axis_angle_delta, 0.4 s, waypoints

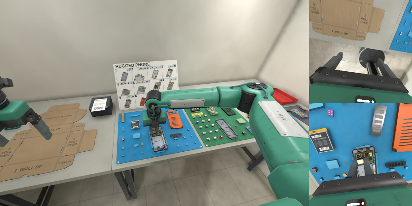R 549 -94 23, 1 0 -100, 0 -100 0, 19. L 432 324 236, 0 0 -100, 0 -100 0, 110. Base. Camera 139 -15 550, 77 -15 -62, -19 -98 0

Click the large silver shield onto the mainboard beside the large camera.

right position: 0.0 0.0 -0.4; gripper: 1.6
left position: 0.0 0.0 0.0; rotation: 0.67 -0.74 0.04 0.1
base: 0.0 0.0 0.0
